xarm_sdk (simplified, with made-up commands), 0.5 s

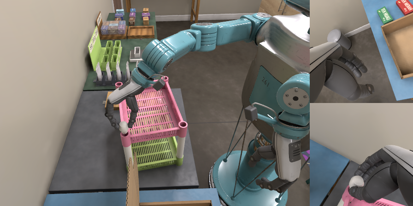R 716 34 269, 10 31 -94, 96 -29 0, 21, tips 15 28 124, 22 64 126, 4 63 125. L 430 281 257, 16 -34 -93, 4 -94 35, 28, tips 15 -26 124, 22 -68 125, 4 -69 125. Base. Camera 744 468 742, -21 -71 -68, -96 29 -1
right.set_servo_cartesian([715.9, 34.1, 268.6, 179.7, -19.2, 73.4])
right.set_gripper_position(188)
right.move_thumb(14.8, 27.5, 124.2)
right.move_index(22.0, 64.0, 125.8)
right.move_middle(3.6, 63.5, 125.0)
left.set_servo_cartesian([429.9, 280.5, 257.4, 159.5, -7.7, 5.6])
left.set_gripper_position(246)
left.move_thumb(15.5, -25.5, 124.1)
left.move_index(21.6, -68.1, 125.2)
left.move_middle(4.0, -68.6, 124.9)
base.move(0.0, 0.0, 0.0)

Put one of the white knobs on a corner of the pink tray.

right.set_servo_cartesian([716.6, 34.3, 255.4, 178.4, -21.0, 73.9])
right.set_gripper_position(58)
right.move_thumb(17.1, 45.5, 119.1)
right.move_index(20.8, 49.2, 120.8)
right.move_middle(4.3, 59.4, 123.4)
left.set_servo_cartesian([429.8, 280.6, 257.1, 159.5, -7.7, 5.6])
left.move_thumb(15.6, -26.0, 123.9)
left.move_index(21.6, -68.9, 125.0)
left.move_middle(4.1, -68.6, 124.9)
base.move(0.1, -0.1, 0.0)
